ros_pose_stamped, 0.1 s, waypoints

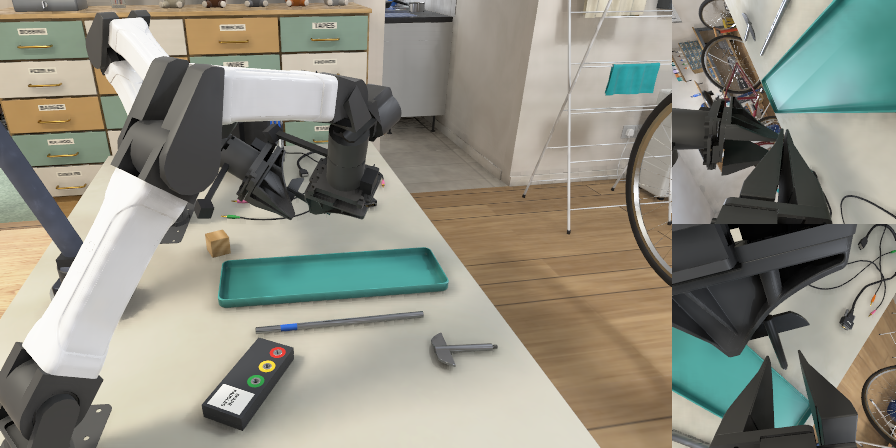R 357 128 113, -1 50 -86, 43 79 45, 36. L 305 100 105, 83 -17 -53, -37 53 -76, 3. Camera 334 -670 477, 6 89 -46, 100 -7 0
right_pose: {position: {x: 0.3567, y: 0.1278, z: 0.1133}, orientation: {x: -0.209, y: -0.943, z: -0.252, w: 0.063}}
right_gripper: {position: 0.0358}
left_pose: {position: {x: 0.3049, y: 0.0996, z: 0.1054}, orientation: {x: -0.384, y: 0.784, z: -0.297, w: 0.386}}
left_gripper: {position: 0.0030}

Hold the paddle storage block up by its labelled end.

right_pose: {position: {x: 0.3581, y: 0.1217, z: 0.1125}, orientation: {x: -0.201, y: -0.944, z: -0.253, w: 0.061}}
right_gripper: {position: 0.0639}
left_pose: {position: {x: 0.3038, y: 0.1004, z: 0.1038}, orientation: {x: -0.383, y: 0.787, z: -0.292, w: 0.386}}
left_gripper: {position: 0.0000}
